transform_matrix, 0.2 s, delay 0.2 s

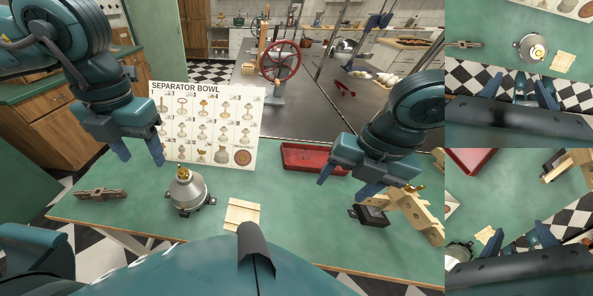R 335 -220 1055, -1 0 -100, -42 -91 0, 66. L 294 204 1128, 0 -1 -100, -2 -100 1, 66. Base. Camera 111 12 1356, 71 11 -69, 15 -99 0
right matrix: 0.906 -0.424 -0.006 0.335 -0.424 -0.906 0.001 -0.220 -0.006 0.002 -1.000 1.055; gripper: 0.066
left matrix: 1.000 -0.021 -0.002 0.294 -0.022 -1.000 -0.010 0.204 -0.002 0.010 -1.000 1.128; gripper: 0.066
base: 0.000 0.000 0.000

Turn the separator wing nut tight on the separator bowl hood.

done
